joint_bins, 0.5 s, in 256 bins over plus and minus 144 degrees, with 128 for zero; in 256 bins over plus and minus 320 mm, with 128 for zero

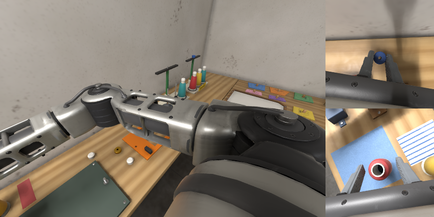R joints 85 -5 -95 80 -101 55 14, 417 206 870, 14 48 -87, 96 -28 -1, 66. L joints 93 59 -115 67 -72 42 -15, 586 431 827, 45 -13 -88, -29 -96 0, 25. Torso joints 355. Base. Head -52 36. Camera 94 -69 1244, 50 -64 -59, -79 -62 0

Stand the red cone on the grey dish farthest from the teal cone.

127 128 128 128 128 128 128 87 128 128 128 128 128 128 128 1 128 128 128 128 128 128
